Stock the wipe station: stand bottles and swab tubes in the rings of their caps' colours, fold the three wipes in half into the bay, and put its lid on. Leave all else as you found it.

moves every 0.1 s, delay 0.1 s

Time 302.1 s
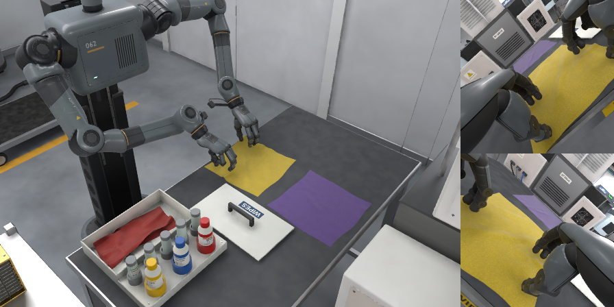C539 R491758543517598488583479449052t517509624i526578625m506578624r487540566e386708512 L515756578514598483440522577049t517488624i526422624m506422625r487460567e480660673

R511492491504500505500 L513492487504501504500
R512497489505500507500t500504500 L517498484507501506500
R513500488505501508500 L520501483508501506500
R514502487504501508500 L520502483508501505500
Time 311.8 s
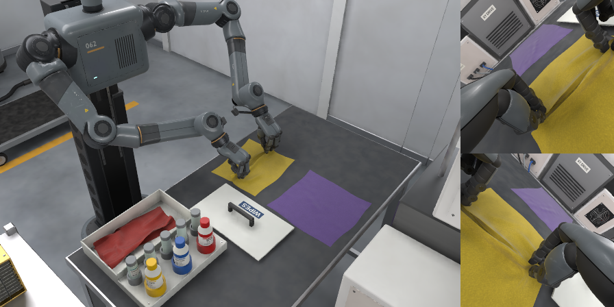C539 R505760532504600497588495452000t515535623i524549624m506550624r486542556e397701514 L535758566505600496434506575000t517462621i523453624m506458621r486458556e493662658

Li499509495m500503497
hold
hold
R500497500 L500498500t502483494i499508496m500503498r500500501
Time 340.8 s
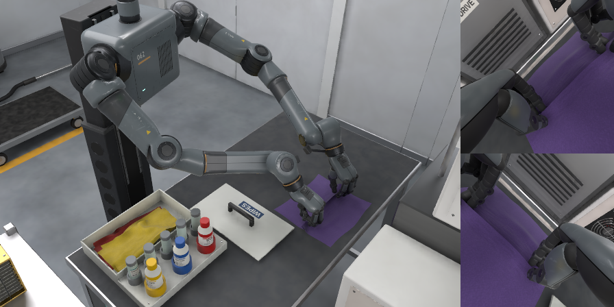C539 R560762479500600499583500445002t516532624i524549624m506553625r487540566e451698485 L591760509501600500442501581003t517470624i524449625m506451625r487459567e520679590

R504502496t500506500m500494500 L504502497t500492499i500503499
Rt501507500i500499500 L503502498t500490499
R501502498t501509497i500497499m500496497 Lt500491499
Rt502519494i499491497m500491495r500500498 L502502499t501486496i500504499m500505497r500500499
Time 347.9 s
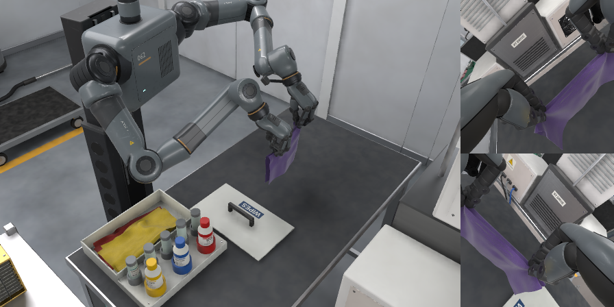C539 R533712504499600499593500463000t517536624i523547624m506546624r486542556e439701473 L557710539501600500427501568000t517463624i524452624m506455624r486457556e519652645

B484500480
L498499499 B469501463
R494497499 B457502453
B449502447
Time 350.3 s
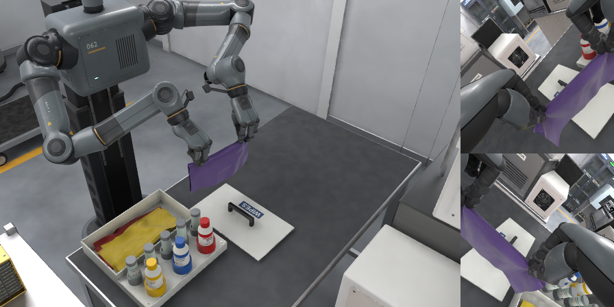C539 R475712492499600499576500435000t517536624i523547624m506546624r486542556e375701493 L509710518501600500452501588000t516463624i524452624m506454624r486457556e507652630

hold
hold
hold
hold
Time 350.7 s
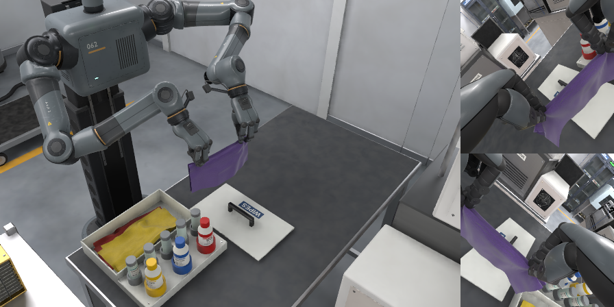C539 R475712492499600499576500435000t517536624i523547624m506546624r486542556e375701493 L509710518501600500452501588000t516463624i524452624m506454624r486457556e507652630

hold
hold
hold
hold
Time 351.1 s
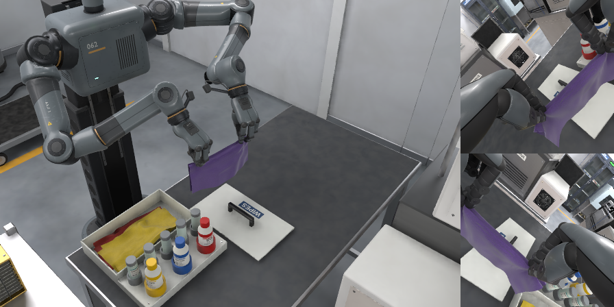C539 R475712492499600499576500435000t517536624i523547624m506546624r486542556e375701493 L509710518501600500452501588000t516463624i524452624m506454624r486457556e507652630

hold
hold
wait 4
R495500498 L495500498
R490499494500499500500 L489499495
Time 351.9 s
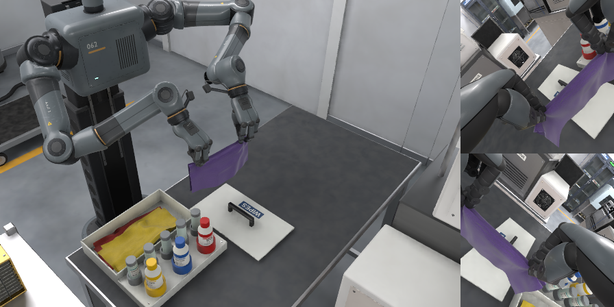C539 R475712492499600499576500435000t517536624i523547624m506546624r486542556e375701493 L509710518501600500452501588000t516463624i524452624m506454624r486457556e507652630

R485499491 L483499491500499500500
R480499489500498500500 L478499489
R477500487500498500500 L475500488500499500500
R476499486500498500500 L473500487500498500500
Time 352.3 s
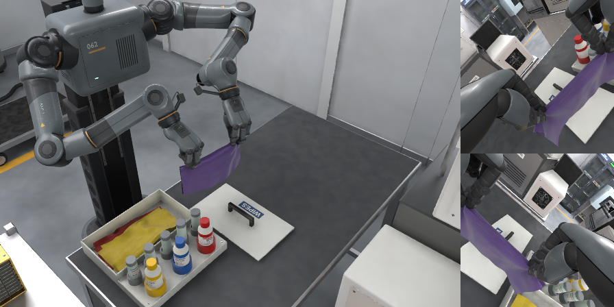C539 R466712487499600499578500437000t517536624i523547624m506546624r486542556e367702491 L500710513501600499451501587000t516463624i524452624m506454624r486457556e508655624

R476499486500498500500 L473500487
R476499486500498501500 L473499487500499500500
R476500486500498501500 L473499487500499500500e500505478
R476499485 L473499487500498500500
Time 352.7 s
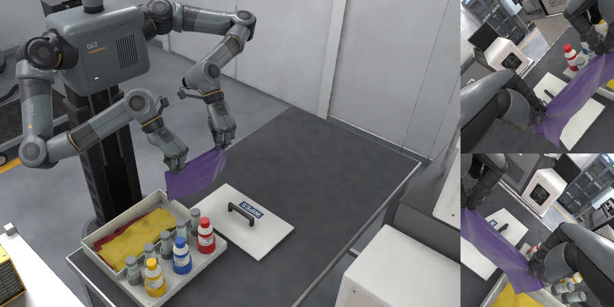C539 R456712481499600499580500439000t517536624i523547624m506546624r486542556e356703490 L488710507501600500449501586000t516463624i524452624m506454624r486457556e508659614

R476499485500498500500 L474499487
R476499486 L474499487500499500500
R475499486500498501500 L474500488500499500500
R475499486500498501500e473495500 L473500487500498500500
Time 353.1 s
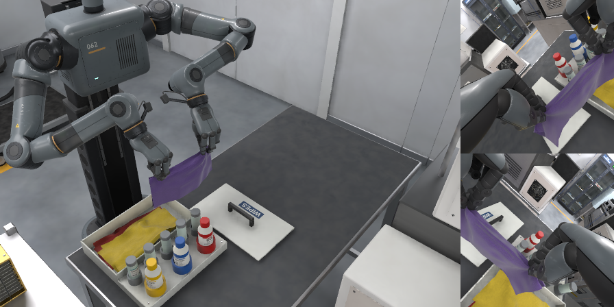C539 R446711474499600499581501442000t517536624i523547624m506546624r486542556e345702490 L477709501501600500447501585000t516463624i524452624m506454624r486457556e506662604

R475500486500498500500e473494501 L473499487
R475500485500498500500 L474499487500499500500
R475499485500498501500 L474499487500499500500
R476499485500498501500 L474500488500499500500
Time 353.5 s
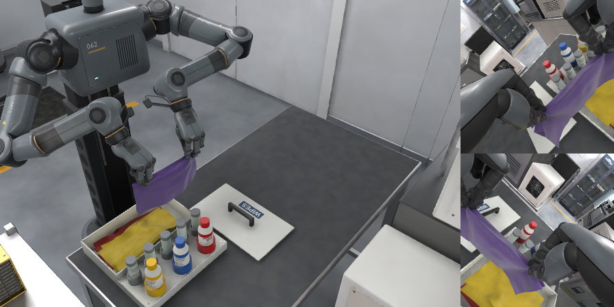C539 R436711469499600499583501444000t517536624i523547624m506546624r486542556e336701491 L467709496501600500445501584000t516463624i524452624m506454624r486457556e504664595

R476499486500498500500 L474500488500498500500e490502475
R475499485500498500500 L474499488e489501475
R475500485500498500500 L474499487500499500500e487501474
R475500485500498500500 L474499487500499500500e486501475
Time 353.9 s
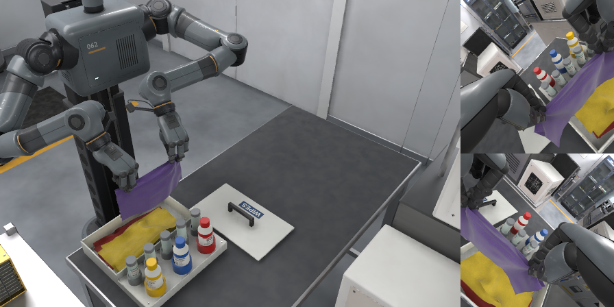C539 R424711462499600500585501447000t517536624i523547624m506546624r486542556e324698494 L454709490501600500443501582000t516463624i524452624m506454624r486457556e498666581

R475499485 L474500488500498500500
R476499486500498501500 L474499488
R478499487 L477499489500499500500
R480499489500499500500 L480499491500499501500
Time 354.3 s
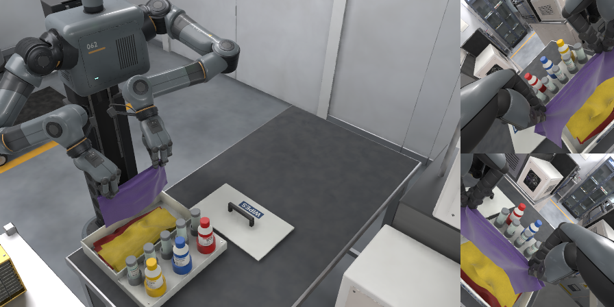C539 R414710455498600500586501449000t517536624i523547624m506546624r486542556e317696497 L443709485501600500442500581000t516463624i524452624m506454624r486457556e491667571

R485500492500499500500 L485500493
R490500494 L490500495500499500500
L496500498
hold
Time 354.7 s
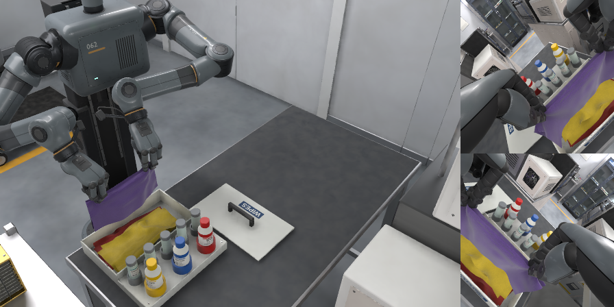C539 R409710453499600500587501450000t517536624i523547624m506546624r486542556e314696499 L438709482501600500441500580000t516463624i524452624m506454624r486457556e488667567

hold
hold
hold
hold
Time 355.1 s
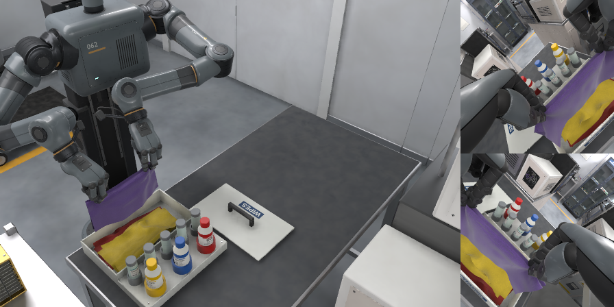C539 R410710453498600500587501450000t517536624i523547624m506546624r486542556e314696499 L438709482501600500440500580000t516463624i524452624m506454624r486457556e488667567

hold
hold
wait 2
R499505501500499500500 L500505500
R499511502 L500511499
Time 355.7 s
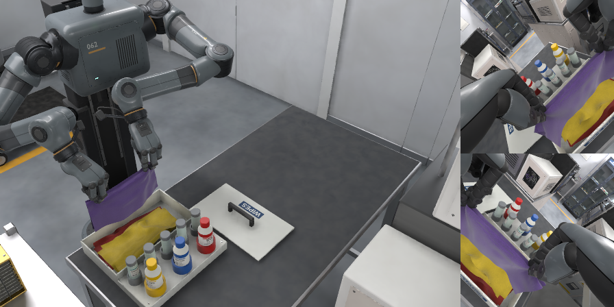C539 R410710453498600500587501450000t517536624i523547624m506546624r486542556e314696499 L438709482501600500441500580000t516463624i524452624m506454624r486457556e488667567

R499514502 L500514499
R499514502501500500500 L500513499e500502501
R499514502 L500513499
R499513502 L501513499
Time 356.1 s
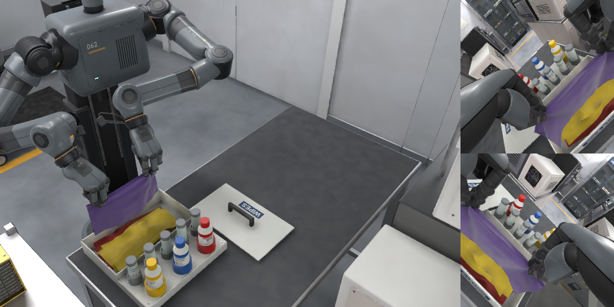C539 R409716454498600501587502451000t517536624i523547624m506546624r486542556e312697502 L438715482501600500441500580000t516463624i524452624m506454624r486457556e487669567

R498513502 L500513500
R498513502 L500513501
R498513502 L500514501
R498514502 L500513501
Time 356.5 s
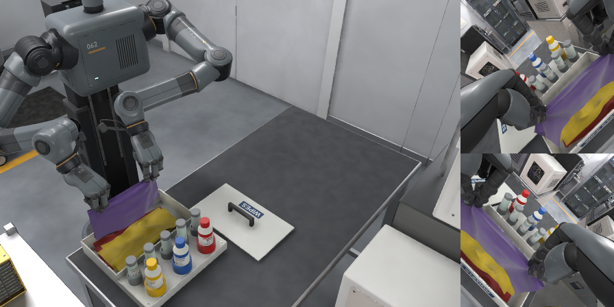C539 R408721454498600501587502451000t517536624i523547624m506546624r486542556e312698504 L438720482501600501440500580000t516463624i524452624m506454624r486457556e487671568

R498514502 L499513500
R499513501 L499513501
R498510502 L498510502
R497508503 L496508503
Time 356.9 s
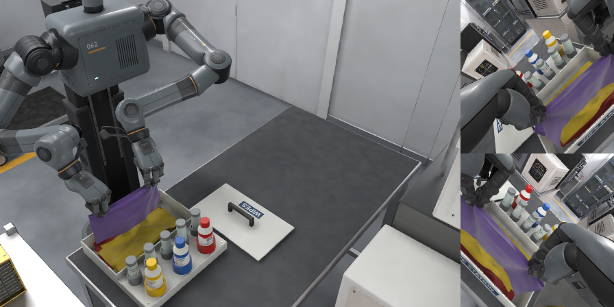C539 R408727455498600501587502451000t517536624i523547624m506546624r486542556e310700507 L438726482501600501441500580000t516463624i524452624m506454624r486457556e486674568

R497506503 L495506504
R497506503 L495506505
R498506503 L496506505e500500500
R498506502 L496506504
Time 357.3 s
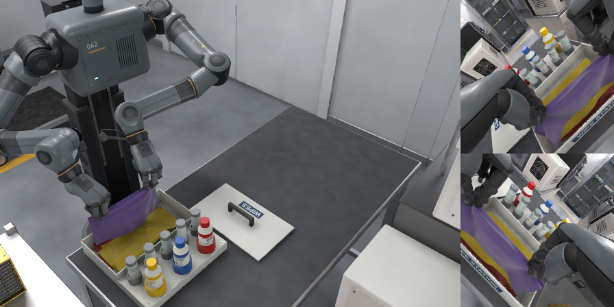C539 R406730456498600501587502451000t517536624i523547624m506546624r486542556e309700509 L436729483501600500441500580000t516463624i524452624m506454624r486457556e486676569

L498504502
R499501500 L499502501
hold
R500500501
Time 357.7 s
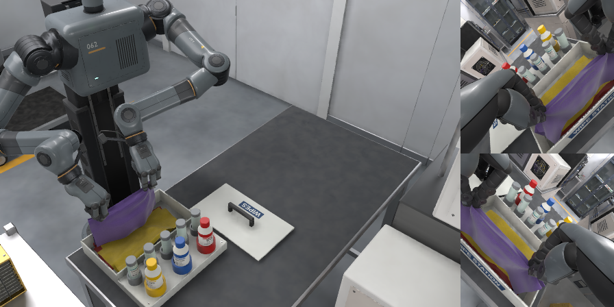C539 R406732457498600501587502451000t517536624i523547624m506546624r486542556e309700510 L435731485501600500441500580000t516463624i524452624m506454624r486457556e485676569

hold
hold
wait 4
R503502497499500499500 L502501499499501500500
R506503495 L504503497498501499500
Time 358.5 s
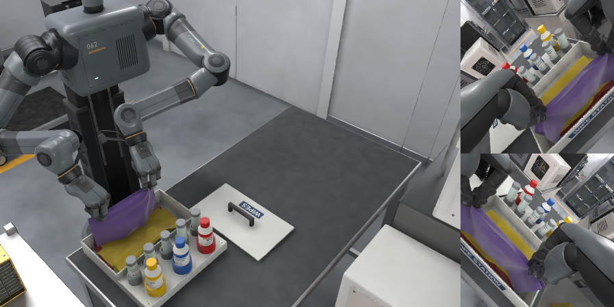C539 R406732456499600500587501451000t517536624i523547624m506546624r486542556e309701510 L435731484501600500441501581000t516463624i524452624m506454624r486457556e486676569

R507504494499500498500 L506505496498500498500
R507504494499500498500 L506505496
R506506495498500498500 L504506497498500498500
R504508496497500497500 L504507497497500497500
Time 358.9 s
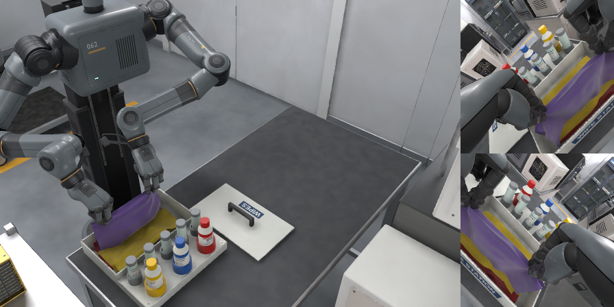C539 R409735454502600499587498451000t517536624i523547624m506546624r486542556e311702510 L438733483504600497441504581000t516463624i524452624m506454624r486457556e485676569

R503509497497500497500 L504508497498500497500
R504508497498500497500 L504509497498500498500
R506509495498500497500 L505510495497500497500
R507510494497500497500 L506510494496500497500
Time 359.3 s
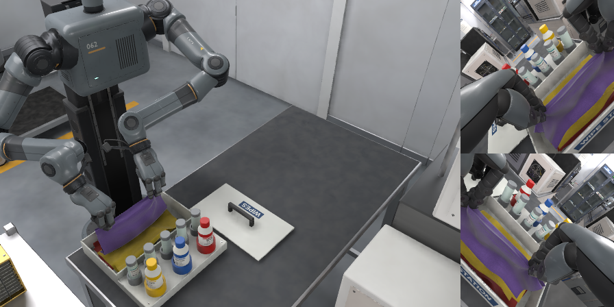C539 R411738452506600495587492451000t517536624i523547624m506546624r486542556e312704511 L440737481508599494442510581000t516463624i524452624m506454624r486457556e485678569

R507510493496500497500 L507510494497500497500
R507510493496500497500 L507510494497500496500
R508511493496500496500 L508511493496500496500
R509511492496500495500 L509511492496500496500e497501498
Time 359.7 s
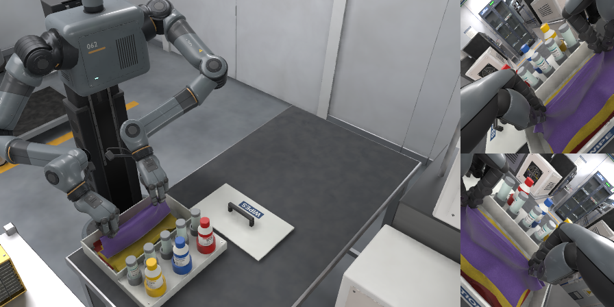C539 R414742449510599490586487452000t517536624i523547624m506546624r486542556e314706513 L443741478513599489442516580000t516463624i524452624m506454624r486457556e484679569

R509511491496500495500 L510512492496500496500e497501497
R510511492496500496500 L510512491496500496500e496503497
R509511492496500496500 L509511492496500496500
R509510492497500496500 L508510492496500496500
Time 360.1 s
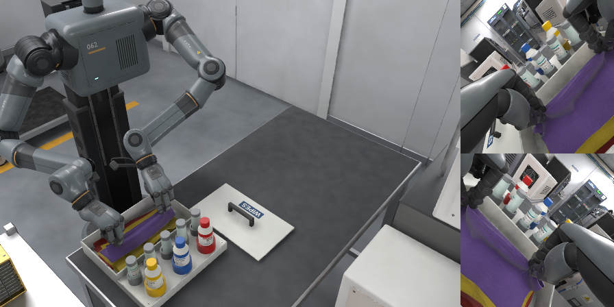C539 R419747445517597485585478453000t517537624i524547624m506546624r486542556e317709514 L447746474519597484443524579000t516463624i524452624m506454624r486457556e482680568

R508510492497500497500 L509510492497500497500
R508509493497500497500 L508510492497500497500
R508508494497500497500 L508508494497500497500
R507506494498500498500 L507507495498500498500
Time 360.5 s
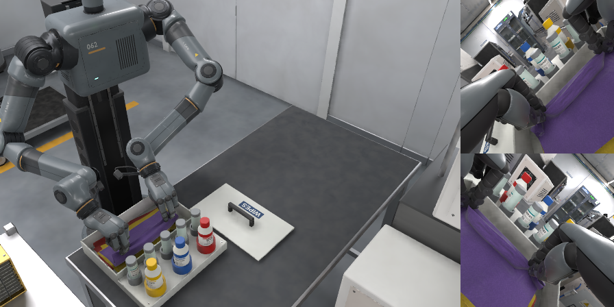C539 R423752441522596480584471454000t517537624i524547624m506546624r486542556e321712515 L452750470524595479445531578000t516463624i524452624m506455624r486457556e480683567

R506506495498500498500 L506505495498500498500
R506505495498500498500 L505505495
L503503497
R501501499 L501501499
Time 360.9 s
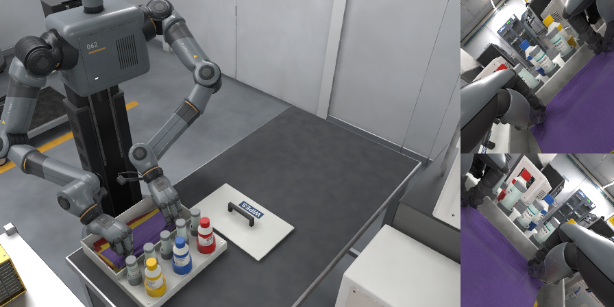C539 R425754439524595478583468455000t517537624i524547624m506546624r486542556e323713515 L454752468526594478446533577000t516463624i524452624m506455624r486457556e479684567

hold
hold
hold
R501503499 L502503499
R503506498 L503506498
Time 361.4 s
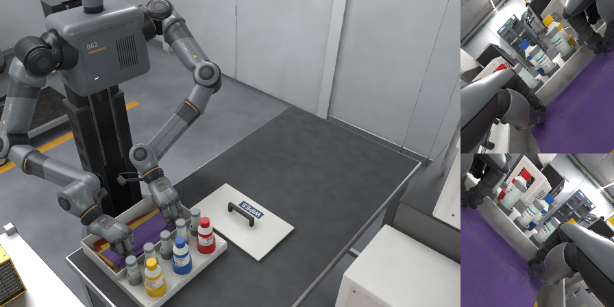C539 R425754439524595478583468455000t517537624i524547624m506546624r486542556e324713515 L454752468526594478446533577000t516463624i524452624m506455624r486457556e479684567

L502505498
Ri499487494 Lm500510494
R498500501t502519492i500494497m500497496r500500502 L498500502t503481492i500506497m500503497r500501502e500497499
R496500503t501503498i501510502m500510500r500498506 L496500504t501497497i501490501m500489500r500501505
